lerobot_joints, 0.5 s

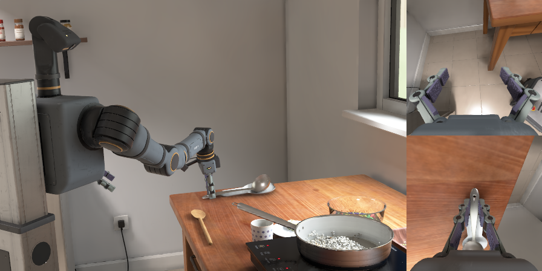R joints 54 -13 41 -7 -83 55, 694 -85 22, 22 4 -97, 70 69 19, 17. L joints 4 39 97 73 -61 129, 569 283 42, 56 -52 -64, -73 -68 -9, 106. Torso joints 624. Camera -941 -1147 632, 82 54 -20, 54 -84 -5
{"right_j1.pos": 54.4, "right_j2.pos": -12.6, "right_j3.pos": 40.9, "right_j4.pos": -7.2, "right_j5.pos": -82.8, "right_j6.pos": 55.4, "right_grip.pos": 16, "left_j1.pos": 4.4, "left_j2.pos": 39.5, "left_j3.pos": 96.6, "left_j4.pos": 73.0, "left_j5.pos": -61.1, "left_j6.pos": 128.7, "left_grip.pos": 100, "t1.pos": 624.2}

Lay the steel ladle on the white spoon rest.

{"right_j1.pos": 53.6, "right_j2.pos": -12.4, "right_j3.pos": 41.4, "right_j4.pos": -6.7, "right_j5.pos": -82.0, "right_j6.pos": 54.7, "right_grip.pos": 33, "left_j1.pos": 4.6, "left_j2.pos": 39.4, "left_j3.pos": 96.6, "left_j4.pos": 72.9, "left_j5.pos": -61.2, "left_j6.pos": 128.7, "left_grip.pos": 100, "t1.pos": 623.8}
